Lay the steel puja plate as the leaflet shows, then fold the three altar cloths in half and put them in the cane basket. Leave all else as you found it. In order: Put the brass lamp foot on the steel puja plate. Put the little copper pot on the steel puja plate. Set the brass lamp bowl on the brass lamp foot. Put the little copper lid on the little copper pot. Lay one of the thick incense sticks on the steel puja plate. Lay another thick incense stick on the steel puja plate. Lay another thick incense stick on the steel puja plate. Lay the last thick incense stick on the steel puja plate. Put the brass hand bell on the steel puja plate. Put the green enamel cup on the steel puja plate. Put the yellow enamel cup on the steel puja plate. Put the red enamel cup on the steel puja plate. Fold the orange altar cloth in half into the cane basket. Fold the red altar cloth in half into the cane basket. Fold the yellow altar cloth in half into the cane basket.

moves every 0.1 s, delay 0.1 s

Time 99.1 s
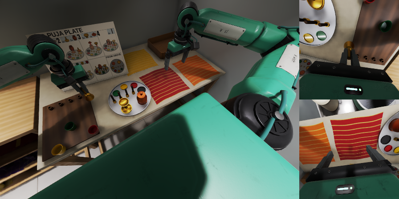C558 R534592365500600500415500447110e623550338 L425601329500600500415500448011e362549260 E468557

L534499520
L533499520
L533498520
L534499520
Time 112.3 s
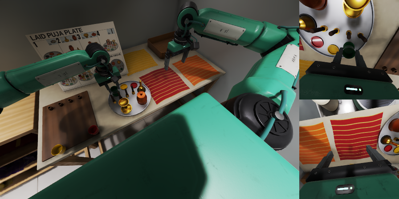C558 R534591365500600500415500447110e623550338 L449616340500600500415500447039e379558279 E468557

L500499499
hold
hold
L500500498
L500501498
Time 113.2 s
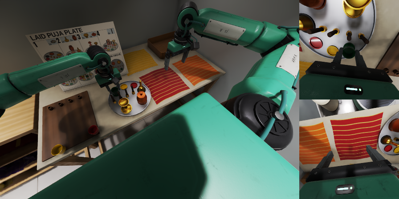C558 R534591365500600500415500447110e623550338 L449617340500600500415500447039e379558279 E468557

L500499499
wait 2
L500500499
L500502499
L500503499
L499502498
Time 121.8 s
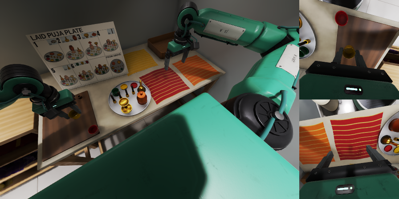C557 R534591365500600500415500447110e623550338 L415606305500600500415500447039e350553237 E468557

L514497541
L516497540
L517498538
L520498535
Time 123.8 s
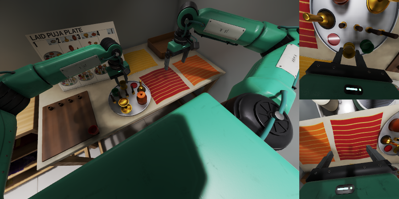C558 R534591365500600500415500447110e623550338 L458616353500600500415500447039e392559288 E468557

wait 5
L499500499
L499501498
L499502498
L500502498
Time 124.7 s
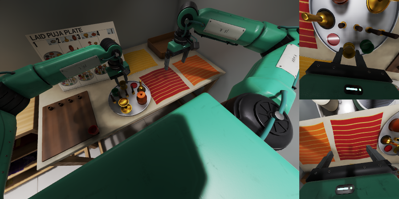C558 R534591365500600500415500447110e623550338 L458617353500600500415500447039e392559288 E468557

hold
L500500499
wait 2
L500500499
L500501498
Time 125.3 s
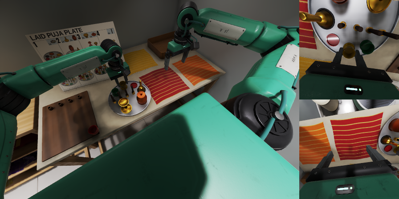C558 R534591365500600500415500447110e623550338 L458617353500600500415500447039e392560288 E468557

L500502498
L500502499
hold
hold
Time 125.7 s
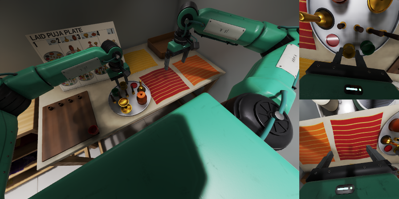C558 R534591365500600500415500447110e623550338 L458619353500600500415500447039e392560288 E468557

hold
L499500499
L499502499
L500503498
L500502498
hold
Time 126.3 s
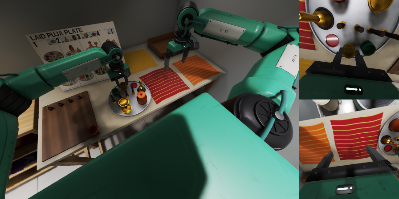C558 R534591365500600500415500447110e623550338 L458620353500600500415500447039e392561288 E468557

hold
L500500499500500500511
hold
hold
hold
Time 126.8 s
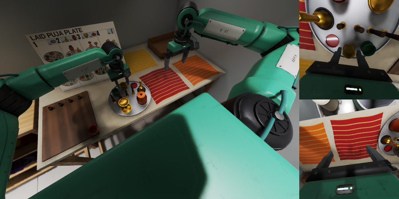C558 R534591365500600500415500447110e623550338 L458620353500600500415500447050e392561288 E468557

L499498499
hold
hold
hold
L500491499
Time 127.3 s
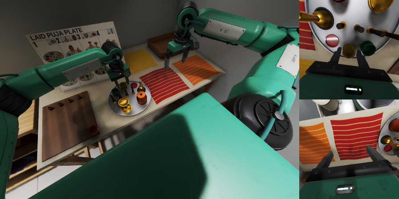C558 R534591365500600500415500447110e623550338 L458620353500600500415500447050e392561288 E468557

L500482498
L499475498
L496473496500500500503
L484472489
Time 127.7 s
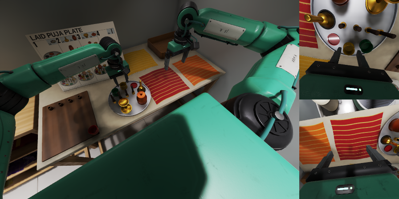C558 R534591365500600500415500447110e623550338 L458612352500600500415500447051e391556288 E468557

L472474482
L466481477
L466489475500500500504
L468493471e470494473
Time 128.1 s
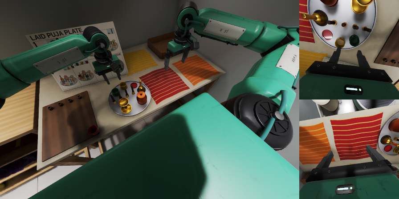C558 R534591365500600500415500447110e623550338 L445602343500600501415500447057e378552279 E468557

L469495467
L471496464
L474497462
L480498463
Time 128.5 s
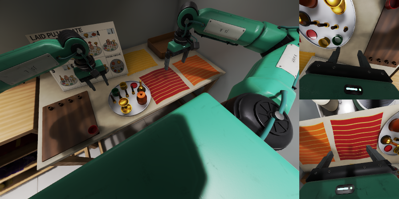C558 R534591365500600500415500447110e623550338 L432601329500600501415500447057e365551264 E468557

L486499464499500500503
L493501462
L498502458
L503504455
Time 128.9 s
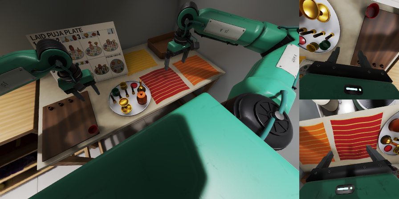C558 R534591365500600500415500447110e623550338 L429601314500600500415500447060e357551253 E468557

L506505453
L508507454
L508509457e492504484
Re499499501 L508514462e493505487
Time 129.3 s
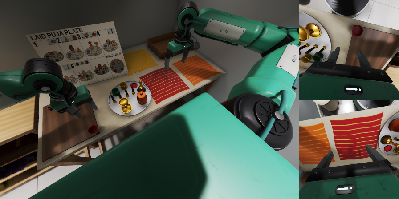C557 R534591365500600500415500447110e623550338 L431604295500600500415500447060e353553245 E468557

L507520467
L504525479
L502525491
L501521497
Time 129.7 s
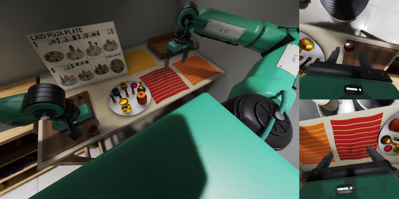C557 R534591365500600500415500447110e623550338 L434613284500600500415500447060e352559242 E468557

L500515498
L500507499
hold
hold
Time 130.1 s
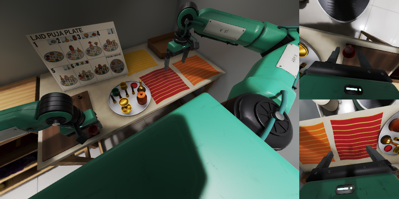C557 R534591365500600500415500447110e623550338 L434619284500600500415500447060e352562241 E468557

hold
L500499498500500500497
hold
L500500498501500500497
L500500499
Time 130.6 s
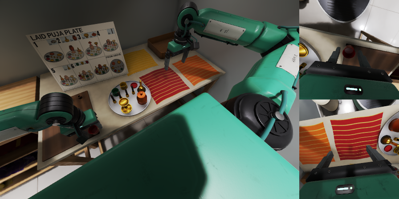C557 R534591365500600500415500447110e623550338 L434619283500600500415500447054e352562241 E468557

L500499499500500500497
L500499499
L500500499500500500497
hold
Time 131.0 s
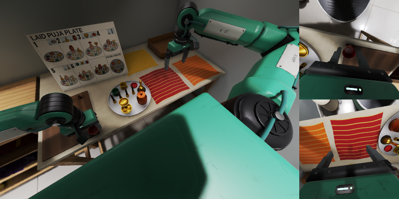C557 R534591365500600500415500447110e623550338 L434619283500600500415500447048e352562241 E468557

L500499499500500500497
hold
L500499499500500500497
hold
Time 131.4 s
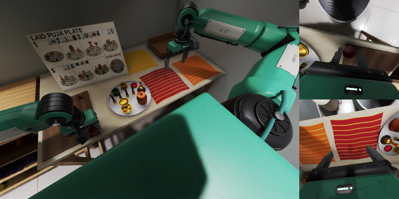C557 R534591365500600500415500447110e623550338 L434619283500600500415500447042e352562242 E468557

L499500499500500500497
hold
L500499499500500500497
hold
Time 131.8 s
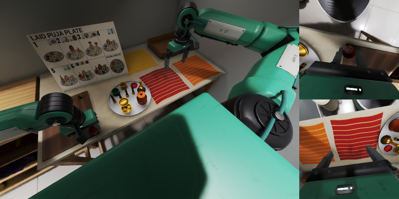C557 R534591365500600500415500447110e623550338 L434619283500600500415500447040e352562242 E468557

L500500499501500500497
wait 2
L500499498500500500497
hold
L500495499
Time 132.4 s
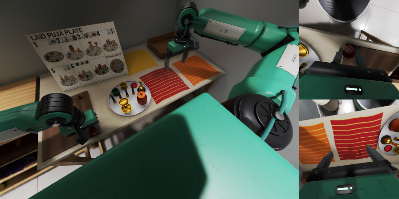C557 R534591365500600500415500447110e623550338 L434619283500600500415500447040e352562241 E468557

L500488499
L498482503
L494479510
L490480520
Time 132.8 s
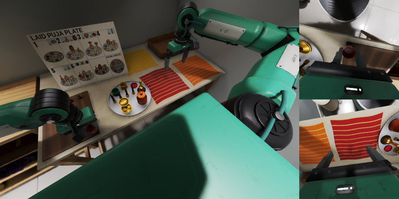C557 R534591365500600500415500447110e623550338 L433611287500600500415500447040e352558242 E468557

L487483532e501488506
L487488540e505491512
L488491544e508495517
L491492546500500500500e511496522
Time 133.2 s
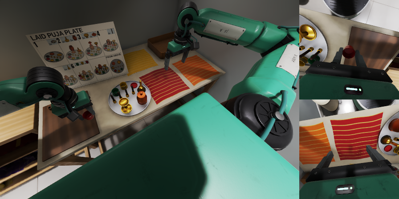C557 R534591365500600500415500447110e623550338 L427606305500600500415500447040e354554246 E468557

L494493548
L499494547
L503495544
L509497538
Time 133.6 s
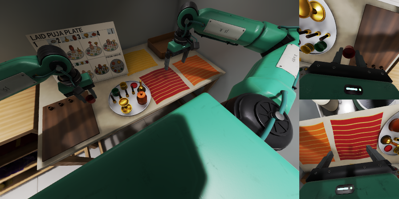C558 R534591365500600500415500447110e623550338 L427604322500600499415500447040e361553258 E468557

L516498530
L522498524
L527499522
L532499522
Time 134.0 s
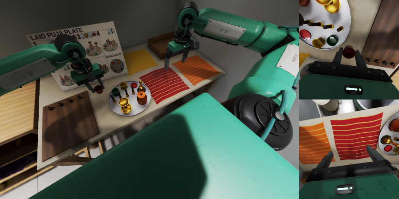C558 R534591365500600500415500447110e623550338 L437604336500600500415500447040e370552270 E468557

L535499523
L537499524
L538499524
L538499523
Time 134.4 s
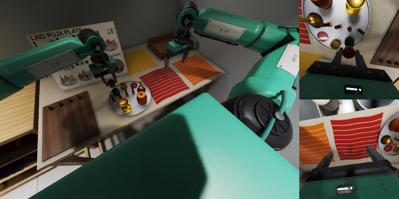C558 R534591365500600500415500447110e623550338 L451604346500600500415500447040e384552283 E468557

L537499522
L537503519
L539510515
L533516510
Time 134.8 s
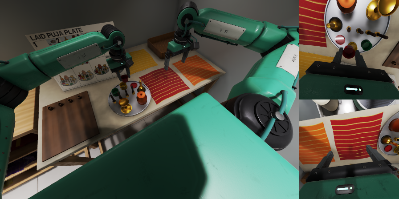C558 R534591365500600500415500447110e623550338 L470607355500600500415500447040e399553293 E468557

L520520504
L508520500
L503516499
L501511499
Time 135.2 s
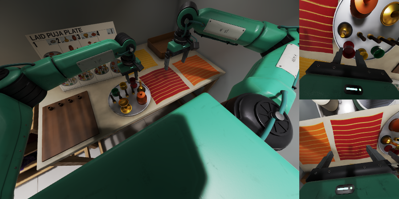C558 R534591365500600500415500447110e623550338 L474614356500600500415500447040e404557295 E468557

hold
hold
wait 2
L500500499
L500501499
